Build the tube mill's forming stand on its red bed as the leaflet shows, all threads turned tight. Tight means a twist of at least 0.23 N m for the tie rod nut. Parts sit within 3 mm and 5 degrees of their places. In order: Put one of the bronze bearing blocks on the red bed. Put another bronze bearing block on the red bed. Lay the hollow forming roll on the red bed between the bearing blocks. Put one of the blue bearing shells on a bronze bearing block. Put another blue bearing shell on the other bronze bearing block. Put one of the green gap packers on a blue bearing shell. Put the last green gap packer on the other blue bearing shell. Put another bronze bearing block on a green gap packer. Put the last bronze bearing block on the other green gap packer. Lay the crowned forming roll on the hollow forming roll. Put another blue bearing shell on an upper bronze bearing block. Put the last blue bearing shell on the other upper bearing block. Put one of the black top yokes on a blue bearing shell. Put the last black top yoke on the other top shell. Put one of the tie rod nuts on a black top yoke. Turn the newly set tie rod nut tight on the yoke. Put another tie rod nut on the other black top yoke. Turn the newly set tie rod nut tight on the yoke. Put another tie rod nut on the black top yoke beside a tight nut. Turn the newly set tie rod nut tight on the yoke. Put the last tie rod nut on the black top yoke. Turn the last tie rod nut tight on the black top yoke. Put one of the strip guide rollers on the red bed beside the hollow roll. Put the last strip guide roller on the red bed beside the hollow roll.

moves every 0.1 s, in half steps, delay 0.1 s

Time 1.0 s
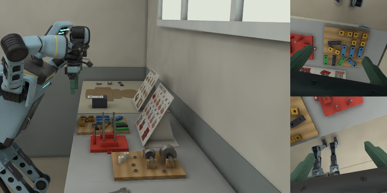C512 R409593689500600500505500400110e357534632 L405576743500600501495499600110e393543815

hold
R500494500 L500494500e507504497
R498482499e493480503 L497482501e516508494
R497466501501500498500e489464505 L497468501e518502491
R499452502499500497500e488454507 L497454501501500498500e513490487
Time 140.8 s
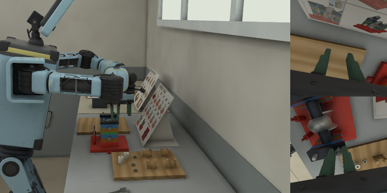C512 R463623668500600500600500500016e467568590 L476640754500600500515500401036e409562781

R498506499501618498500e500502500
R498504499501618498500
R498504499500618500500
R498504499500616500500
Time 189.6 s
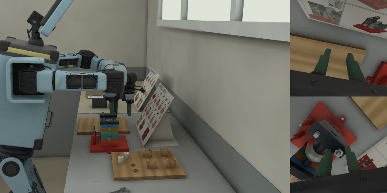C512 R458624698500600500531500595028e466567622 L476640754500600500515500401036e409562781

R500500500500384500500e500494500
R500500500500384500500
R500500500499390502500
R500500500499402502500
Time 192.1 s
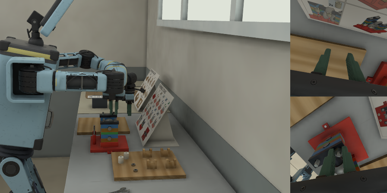C512 R458624698499600500597501476016e466568621 L476640754500600500515500401036e409562781

R500500500499616497500e500502500
R500500500501616498500
R500500500501618498500
R500500500501618498500e500500500
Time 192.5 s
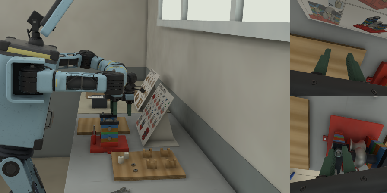C512 R459624698500600500543500410016e466569622 L476641754500600500515500401036e409562781

R500500500501618498500
R500500500501616498500
R500500500501614498500e500502500
R500500500501606498500
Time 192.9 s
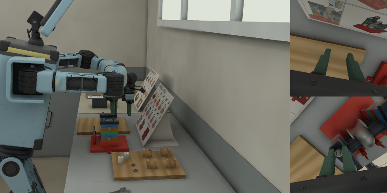C512 R459624698499600500456500410016e466570621 L476640754500600500515500401036e409562781

R500500500501588498512
R500500500501552498500
hold
hold
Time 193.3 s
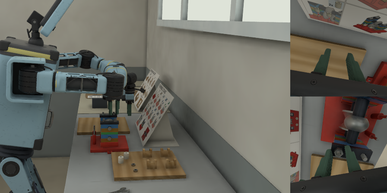C512 R459624698500600500417500445028e466570621 L476640754500600500515500401036e409562781

R500500500498492499500
R500500500498450499500
R500500500499406502500e500492500
R500500500499388502500
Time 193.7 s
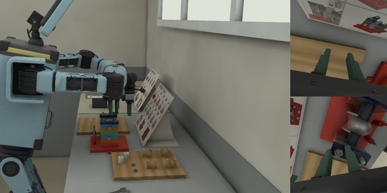C512 R458625698500600500434500425028e466570622 L476641754500600500515500401036e409562781

R500500500499386502500
R500500500499384502500e501494498
R500498500499382502500
R500500500499384502500
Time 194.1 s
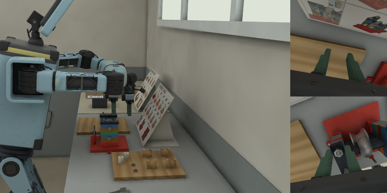C512 R459624698500600500516500401028e466569622 L476641754500600500514500401036e409562781

R500500500499382502500
R500500500499384502500e501492498
R500500500499384502500
R500500500499384502500
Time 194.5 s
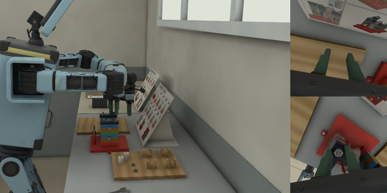C512 R459624698500600500587500450028e466568621 L476641754500600500514500401036e409562781

R500500500499382502500
R500500500499382502500e500494500
R500500500499384502500
R500498500500386500500
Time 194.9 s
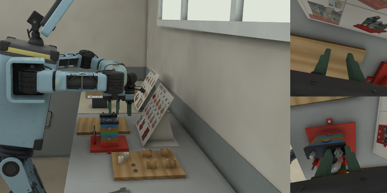C512 R459624698500600500593500536028e466568622 L476640754500600500515500401036e409562781

R500500500500382500500
R500500500499384502500e500492500
R500500500499384502500
R500498500499384502500
